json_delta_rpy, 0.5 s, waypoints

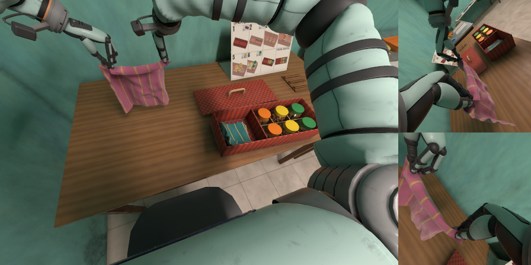R 575 -47 292, 0 0 -100, 98 17 0, 0, tips 13 33 106, 16 43 106, 2 41 107. L 575 113 293, -1 0 -100, -20 98 0, 0, tips 11 -34 105, 17 -40 105, 3 -41 106. Base. Head -17 52. Camera 135 -22 543, 48 -18 -86, -29 -96 4

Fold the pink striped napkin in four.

{"right": {"position": {"x": 14.2, "y": -26.2, "z": -0.1}, "rotation": {"roll": -0.1, "pitch": 0.0, "yaw": -0.1}, "thumb": {"thumb_x": 1.9, "thumb_y": 20.2, "thumb_z": -7.2}, "index": {"index_x": 0.4, "index_y": -11.8, "index_z": -4.2}, "middle": {"middle_x": 1.6, "middle_y": -8.3, "middle_z": -4.5}}, "left": {"position": {"x": 13.4, "y": -25.9, "z": 0.1}, "rotation": {"roll": -0.1, "pitch": -0.3, "yaw": 0.1}, "grip": 0.01, "thumb": {"thumb_x": 3.5, "thumb_y": -18.4, "thumb_z": -6.9}, "index": {"index_x": -0.9, "index_y": 9.5, "index_z": -3.7}, "middle": {"middle_x": 0.9, "middle_y": 6.0, "middle_z": -3.3}}, "base": {"forward": 0.1, "left": 0.2, "turn_left": 0.0}}
